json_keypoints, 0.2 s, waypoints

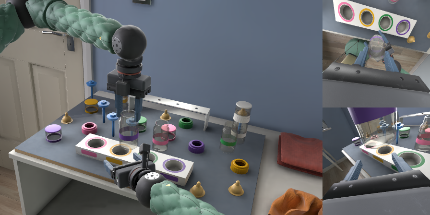R 572 0 74, 27 94 -22, 96 -27 0, 86. L 585 -14 236, 1 0 -100, 40 -92 0, 46. Base. Camera 64 -633 675, 65 61 -45, 71 -70 6
{"right": {"points": [540.4, -113.2, 100.0, 521.3, 14.0, 74.4, 623.3, -14.9, 73.9]}, "left": {"points": [584.0, -13.6, 355.7, 597.9, -43.7, 235.8, 571.5, 16.5, 235.7]}, "base": [0.0, 0.0, 0.000]}

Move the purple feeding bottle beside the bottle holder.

{"right": {"points": [540.3, -113.3, 100.0, 521.3, 14.0, 74.4, 623.2, -15.0, 73.9]}, "left": {"points": [572.0, -2.5, 303.6, 584.5, -30.5, 183.5, 559.7, 26.0, 183.6]}, "base": [0.0, 0.1, 0.000]}
